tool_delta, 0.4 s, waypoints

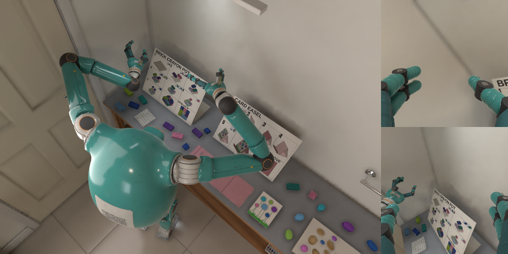R 87 995 880, -32 27 91, 94 16 29, 126, tips 0 -75 146, 12 74 147, -12 74 147. L -260 1115 1166, 1 -8 100, 74 67 4, 67, tips 0 43 146, 12 -41 147, -12 -41 147. Base. Camera 2281, 2 85 52, 100 -2 0

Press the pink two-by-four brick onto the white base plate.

R499500500500500500500 L499505494492493503501i500500500m500500500 B500500500
